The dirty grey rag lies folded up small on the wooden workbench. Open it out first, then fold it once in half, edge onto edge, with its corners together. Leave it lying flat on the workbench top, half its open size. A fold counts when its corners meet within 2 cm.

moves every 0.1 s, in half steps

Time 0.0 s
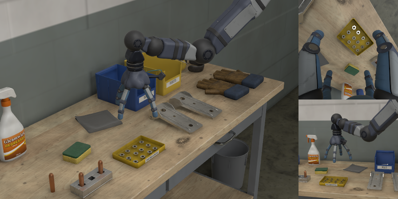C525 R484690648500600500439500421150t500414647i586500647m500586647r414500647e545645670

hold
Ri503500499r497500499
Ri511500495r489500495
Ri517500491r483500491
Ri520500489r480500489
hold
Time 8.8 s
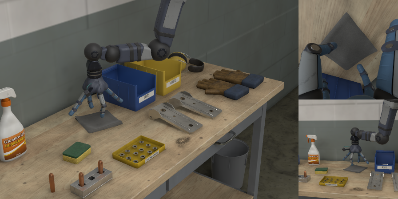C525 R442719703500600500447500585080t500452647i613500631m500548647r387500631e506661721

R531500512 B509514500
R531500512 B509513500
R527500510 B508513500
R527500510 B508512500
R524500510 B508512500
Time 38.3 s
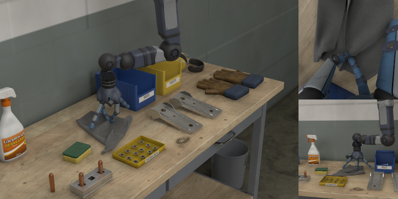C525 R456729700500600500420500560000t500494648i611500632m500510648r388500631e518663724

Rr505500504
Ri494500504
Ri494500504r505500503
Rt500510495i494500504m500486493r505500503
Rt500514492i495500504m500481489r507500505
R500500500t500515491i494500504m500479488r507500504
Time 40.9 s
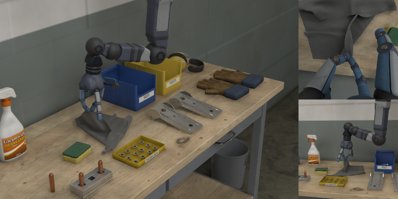C525 R438707682488599493415487449000t500495648i591500645m499510648r411500645e501664717

R449498467509428506500
R447504467510430503500
R445510471508430501500
R441518473509430499500
R437524474510430497500
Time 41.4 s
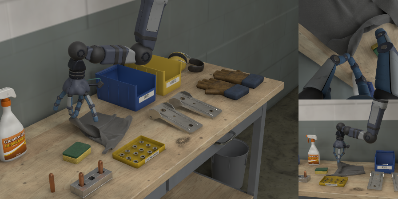C525 R425709674490599494459490409000t500496648i591500645m499510648r411500645e486661708

R427530474511430495500
R422538477510432493500
R423546482507444493500
R432552487505456494500
R447550494504474495500
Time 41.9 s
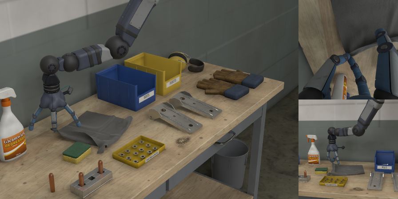C525 R403721668499600500520500402000t500496647i591500645m498510648r411500645e463649698

R463544497502490499500
R482530498500498500500
R496514501
hold
R503502500
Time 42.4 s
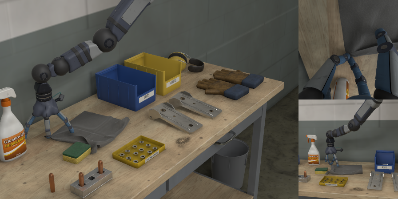C525 R398727667500600500525500403000t500496647i591500645m498510648r411500645e455642695

hold
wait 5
Rt500509494i504500498m502484490r495500498
Rt500497497i513500493m502497495r485500492
Rt500487499i517500490m502507498r484500491
Rt500486500i515500490m502510499r484500490
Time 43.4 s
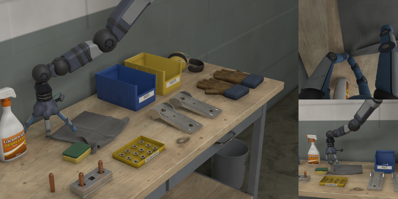C525 R398727667500600500525500403005t500489646i604500638m500510645r397500638e455642695

Rt500487501i510500493m501512502r487500491
Rt500494500i508500494m500507501r490500492
Rt500499500i507500494m500502500
hold
hold
R500470500t500502500m500498500
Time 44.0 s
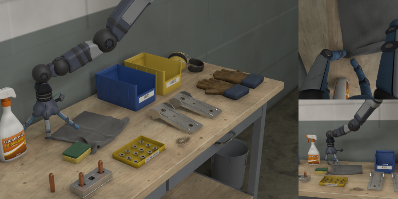C525 R398727667500600500525500403022t500481647i613500631m500519646r387500631e455642695

R506442501500498500500t500501500m500499500
R534438513500490500500t500504498i501500499m500494498r499500499
R567450525500482500500t500501500i502500498m500499500r498500498
R592470532500474500500
R601486531500470500500t500503499i502500499m500496498r499500499
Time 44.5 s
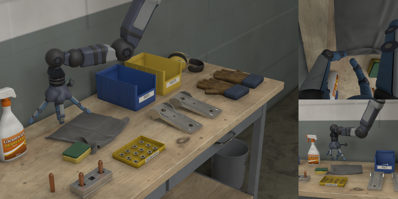C525 R413713672499600500539500408017t500483646i612500632m500516646r387500631e471654702

R609500528502466499500t500500501i503500497m500500501r498500498
R607508522500466497500t500501500i502500498m500499500
R587512514500472497500t500504498i499500501m500494498r499500499
R560512509500480500500t500500501i501500499m500501500r497500498
R530506503500490500500t500503499i499500501m500496498r498500498
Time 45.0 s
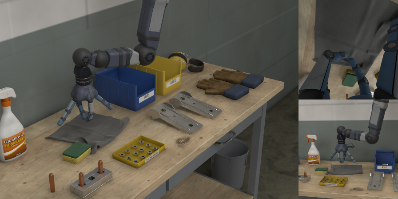C525 R435716677499600500560500420010t500486646i613500630m500513645r388500631e492662711

R511502502t500498501i501500499m500503502r497500497
hold
Rt500498501
R500500500500502500500
R505502507500518500500
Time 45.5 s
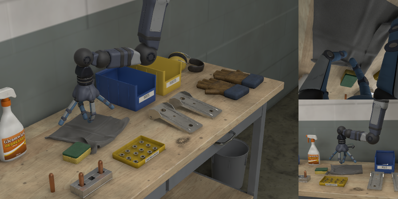C525 R436716677500600500559500419014t500485647i614500629m500515646r385500629e493662711

R510502515500538500500
R517504520500554500500
R521506522500566500500
R523508525500570500500
R524508527500570500500
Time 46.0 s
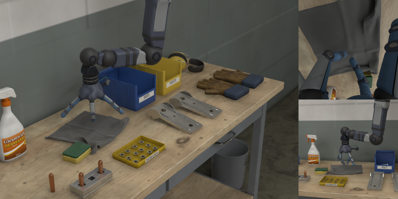C525 R440717682500600500513500401014t500485647i614500629m500515646r385500629e498663715

R525510529500570500500
R525512529500570500500
R527514527499570498500
R531516527500570500500
R534520527500570500500
